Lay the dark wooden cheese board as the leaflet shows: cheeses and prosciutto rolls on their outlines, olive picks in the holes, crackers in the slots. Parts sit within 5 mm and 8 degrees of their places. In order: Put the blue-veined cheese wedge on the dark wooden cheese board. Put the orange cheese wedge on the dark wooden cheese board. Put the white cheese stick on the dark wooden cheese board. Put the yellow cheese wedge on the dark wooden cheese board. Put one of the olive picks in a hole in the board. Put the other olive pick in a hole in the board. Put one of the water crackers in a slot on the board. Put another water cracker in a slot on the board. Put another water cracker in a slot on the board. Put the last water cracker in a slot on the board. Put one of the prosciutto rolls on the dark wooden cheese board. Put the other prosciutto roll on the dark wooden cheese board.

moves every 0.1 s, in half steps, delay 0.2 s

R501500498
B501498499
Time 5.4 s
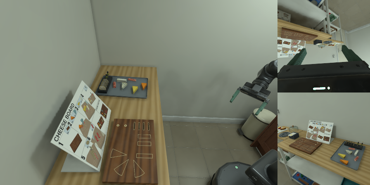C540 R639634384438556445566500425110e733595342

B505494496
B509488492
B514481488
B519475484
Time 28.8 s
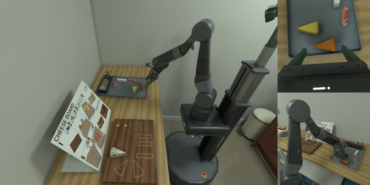C540 R521688505450586506511500599107e589563460

R489524501
R494512500
hold
R501498498
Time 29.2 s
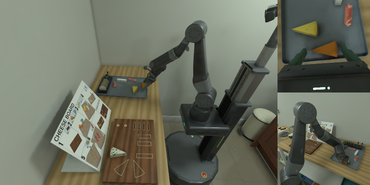C540 R518694505450586506511500599107e584566463

R502498499500502500472
hold
hold
hold
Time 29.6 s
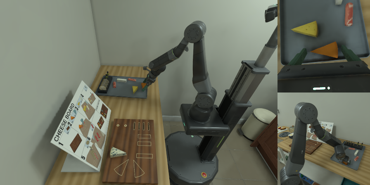C540 R518694505450586506512500599107e584566463

hold
R501500498
hold
hold
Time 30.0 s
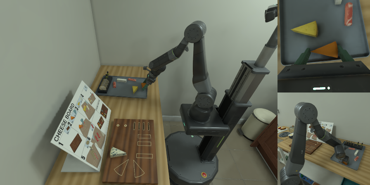C540 R518694505450586506512500599083e584566463

R499476498
R498454493500498500500
R495446469500486500500
R488452442500474500500
R481466411500462500500
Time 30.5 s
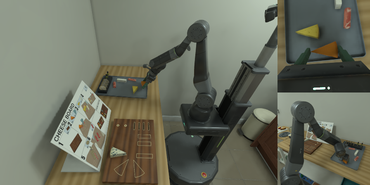C540 R517686502450586504508500600083e589563459

R478482387499454502500
R477488376499448502500
R478488374500446500500
R478488374500446500500
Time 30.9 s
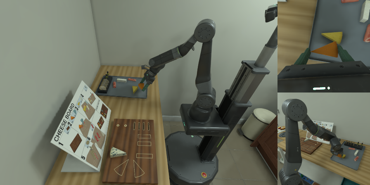C540 R512681480451586488475499597083e593561452

R480488375498446499500
R480488375498446499500
R480490375498446499500
R481490377498446501500
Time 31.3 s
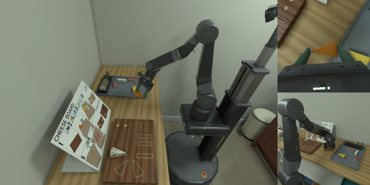C540 R508679453460587470439499579083e592561446

R481490377498448501500
R481492377500448500500
R483492378500446500500
R483492378498446499500
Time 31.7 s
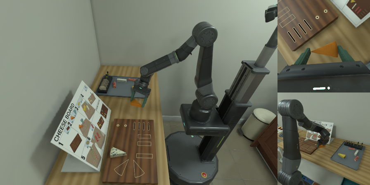C540 R503677426475587457413500549083e586563440

R482492380498446499500
R482492380498446499500
R482492380498446501500
R484494382498448501500
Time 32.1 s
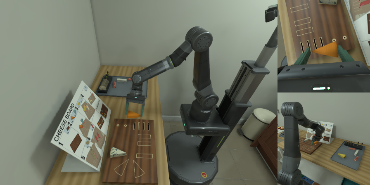C540 R499675400495587451400500510083e576567431

R483494384498448499500
R483494384500446500500
R483494384500446500500
R483494386498448501500
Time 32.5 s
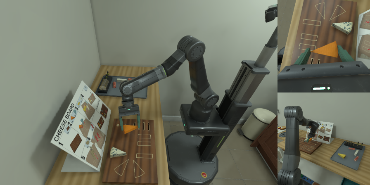C540 R495674377513587452403501474083e568573422

R484494388498448501500
R485494393498450499500
R486496402498454499500
R488508423498464499500
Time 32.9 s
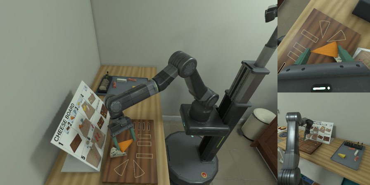C540 R491673349533587463424501434083e554590402

R491520447500476500500
R496530472498486501500
R501532490
R502518501500500500500
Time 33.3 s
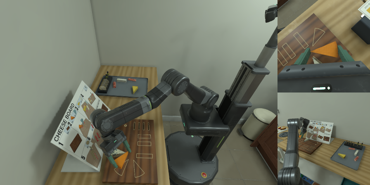C540 R488677336540587470440501420083e548603391

R501504502
hold
hold
hold
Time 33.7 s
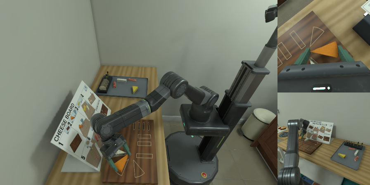C540 R488680336540587470440501420083e547604391

hold
R503496505
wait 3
R501512502
R501524502
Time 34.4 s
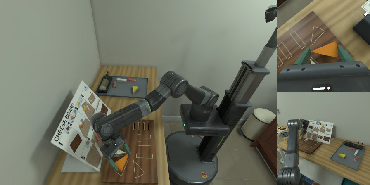C540 R488680336540587470440501420083e547604391

R501528502
R501526502
R501524502
R501520502499500502510
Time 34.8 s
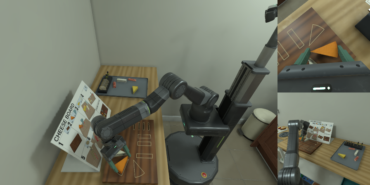C540 R488686336541586470440501420083e546606390

R502510501
hold
hold
R503498503
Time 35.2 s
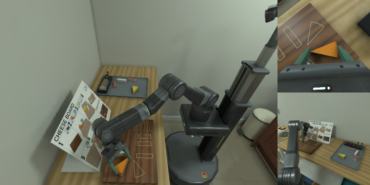C540 R488689336540587470440500420084e546606390

hold
R501498502
hold
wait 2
R493478510
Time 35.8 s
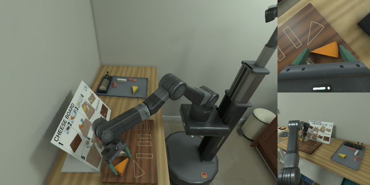C540 R488689336540587470440500420093e546606390

R482458519
R475444532500504500500
R476442545500512500460
R484454573500526500460
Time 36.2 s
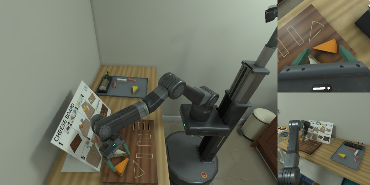C540 R485682340540587470439500421093e545605393

R491472598500538500460
R497486612498546499465
R500492617500548500500
R501492620500550500500
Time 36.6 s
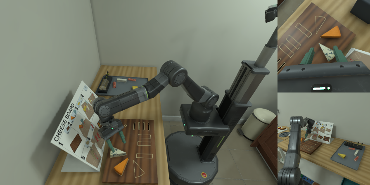C540 R482675359530586460420500440053e549592407

R501492620500550500500
R499492619500550500500
R499494621502550501500
R499494621502550501500
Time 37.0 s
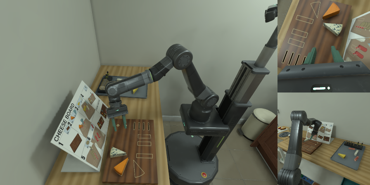C540 R482674385513586451403500474046e557580423

R501494621500550500500
R500496623500550500500
R498496623500550500500
R498496623502550501500
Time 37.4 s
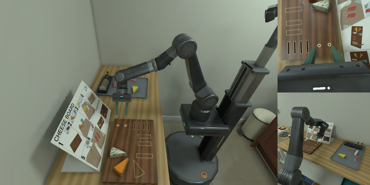C540 R481673412494586449401500513046e565573435

R500496623502550501500
R500498623500550500500
R498498623500550500500
R500498623502552501500
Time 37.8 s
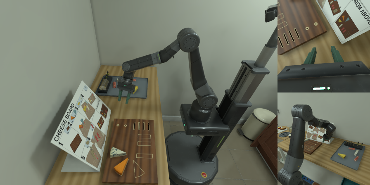C540 R481672439475586455413500549046e570569445

R501498626502552501500
R501498626500550500500
R499500625500550500500
R501500626502550501500
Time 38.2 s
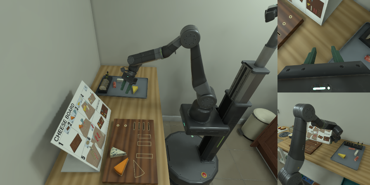C540 R481672467460586468438501579046e574568453

R503500626502550501500
R503500626502552501500
R504500625502552501500
R504500623502550501500
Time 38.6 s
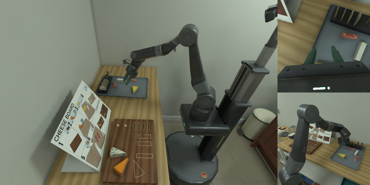C540 R481673495451586486473500596046e574570461

R502502618501546502500
R497510597501538502500
R490520574502530501500
R483528541502518499500
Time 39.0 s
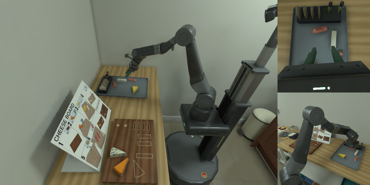C540 R481673518448585502504500600046e573572466

R483528516
R491516501500502500500
R498502499
R501498498
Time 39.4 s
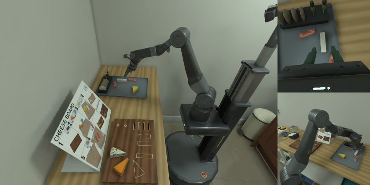C540 R478680527449586508515500599046e566577471

hold
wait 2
R501498496
R502498494
R502498494
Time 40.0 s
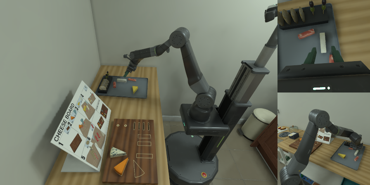C540 R478680527449586508515500599046e566577471

hold
hold
R494510498
R485524500
R481534500
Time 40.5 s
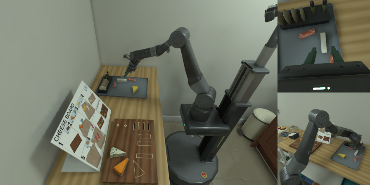C540 R478680526449586508515500599046e566577471

R482534499
R484532499
R483532501
R485528502
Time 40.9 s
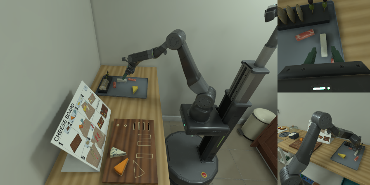C540 R473687526449586508515500599046e560582474

R487522500
R494510500
hold
hold
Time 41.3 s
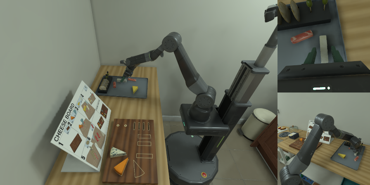C540 R470693527449586508515500599046e556586475

R502498499502500501473
hold
hold
hold
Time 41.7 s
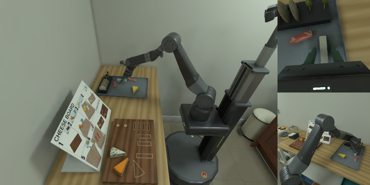C540 R470694527449586508515500599046e556586475

hold
hold
R501498498500500500497
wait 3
R501472496
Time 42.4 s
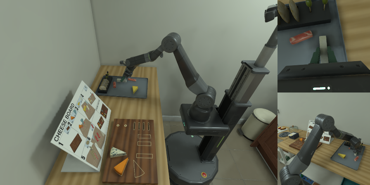C540 R470694527449586508515499599021e556586475

R501448490
R509444463
R519454432500498500500
R525468403
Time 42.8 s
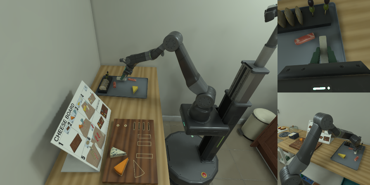C540 R470687526449586508515499599021e558583473

R531480386500498500500
R531488378
R534488376500498500500
R534488376500496500500
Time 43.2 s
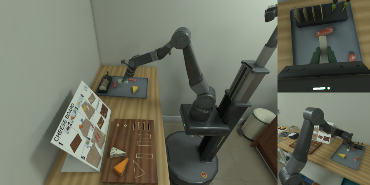C540 R476681500449586508514499599021e568572458

R534488376
R534490376
R533490378498496499500
R533490378
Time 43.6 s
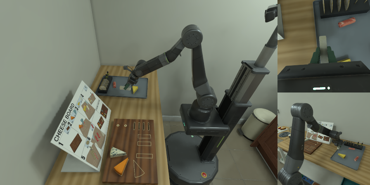C540 R483679473449586507512499599021e577566445

R533490378
R534490376500498500500
R534492376500496500500
R531492378
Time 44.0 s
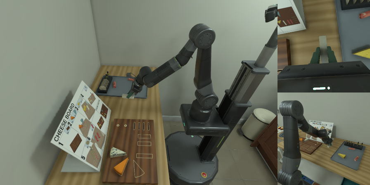C540 R490677446449586506510499599021e586563436

R531492378498496501500
R533492378
R533494378498498499500
R531494378
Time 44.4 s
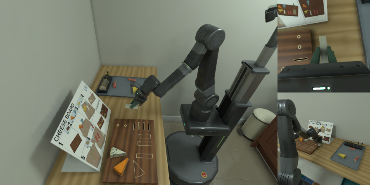C540 R497675419448585505508499600021e592561428

R531494378498496499500
R531496380
R531496380
R531494378498498499500
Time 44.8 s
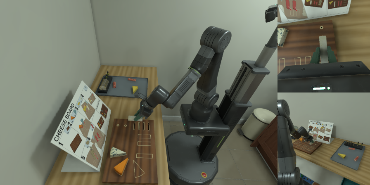C540 R503674396448585504506499600021e594562422

R531494378498496499500
R530496382
R530498388501498498500
R526506408
